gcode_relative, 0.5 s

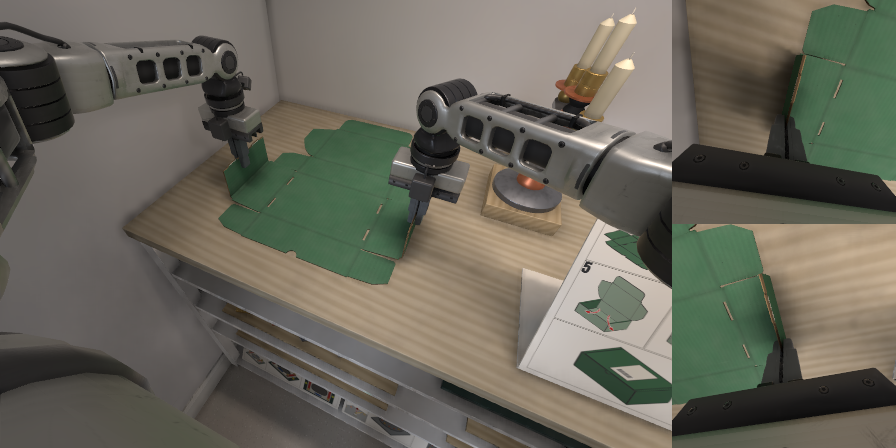R 524 56 69, 0 0 -100, -2 -100 0, 2. L 534 444 70, 1 0 -100, -2 -100 0, 2. Base. Head 24 48. Camera 112 32 476, 61 27 -74, 41 -91 0

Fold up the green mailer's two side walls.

T1 G91 G1 X1.2 Y46.8 Z-24.1 A16.5 B-0.6 C-0.1 S40.4
T2 G91 G1 X-1.0 Y-47.0 Z-24.4 A-16.5 B0.7 C0.0 S40.1
